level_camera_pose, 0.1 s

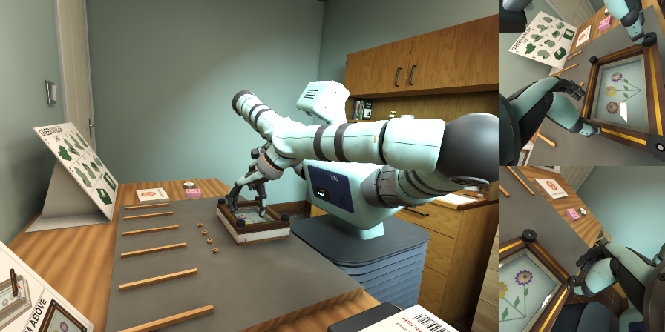R 32 209 724, 0 100 0, -44 0 90, 33, tips 12 17 104, 20 62 105, 6 62 105. L 6 221 571, 0 100 1, 93 0 -38, 60, tips 13 -3 104, 21 -75 105, 5 -76 106. Base. Camera 1131, 1 19 98, 100 -5 0
R508552431500600500456500590033t500500500i500500500m500500500 L502555393500600501593500462060t500500500i500500500m500500500 B500500500

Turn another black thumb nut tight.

R510553432500600500446500584033m500501500 L501556393500600501592501461060
